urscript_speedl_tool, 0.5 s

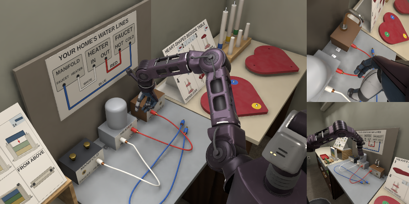R -47 864 964, -42 85 -31, 62 52 58, 34, tips 12 16 104, 20 62 105, 5 62 105, -8 34 55, -18 32 50. Base. Camera 1056, 0 65 76, 100 0 0

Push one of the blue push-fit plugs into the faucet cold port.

speedl(in_tool([-0.009, 0.101, -0.022, -0.60, 0.39, 0.67]), a=5)
rq_move(147)
set_thumb([0.000, 0.000, 0.000])
set_index([0.000, 0.000, 0.000])
set_middle([0.000, 0.000, 0.000])
set_ring([0.000, 0.000, 0.000])
set_little([0.000, 0.000, 0.000])
set_base([0.000, 0.000, 0.000])
